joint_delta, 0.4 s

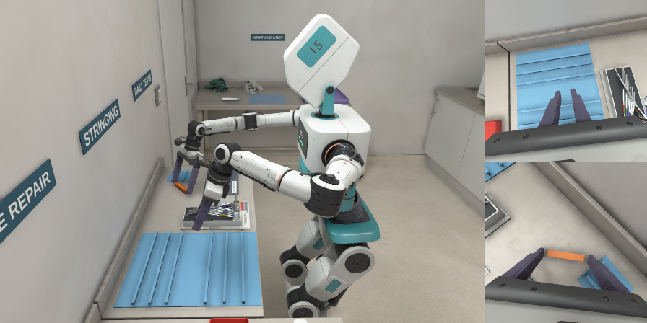R joints 77 25 -72 72 -107 77 4, 633 -108 21, 28 23 -93, 63 -78 0, 112. L joints 115 66 -104 109 -93 78 -137, 516 328 132, 39 0 -92, 0 -100 0, 26. Torso joints 311. Base. Camera 387 1240 778, -1 -90 -43, -100 1 0

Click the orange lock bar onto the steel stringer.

R500500500500500500500468 B500500500
